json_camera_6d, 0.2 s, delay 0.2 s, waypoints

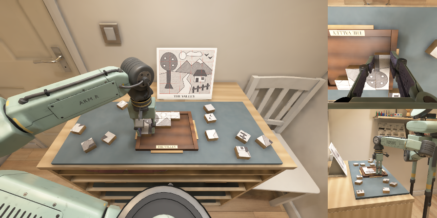R -70 82 510, 0 71 70, -100 0 0, 39. Base. Head 0 45. Camera 466, 0 -71 -70
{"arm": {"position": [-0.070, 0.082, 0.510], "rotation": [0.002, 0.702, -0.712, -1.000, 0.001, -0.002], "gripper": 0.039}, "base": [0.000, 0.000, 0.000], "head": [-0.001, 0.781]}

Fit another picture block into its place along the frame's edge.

{"arm": {"position": [-0.071, 0.081, 0.510], "rotation": [0.002, 0.703, -0.711, -1.000, 0.000, -0.002], "gripper": 0.049}, "base": [0.000, 0.000, 0.000], "head": [-0.015, 0.798]}
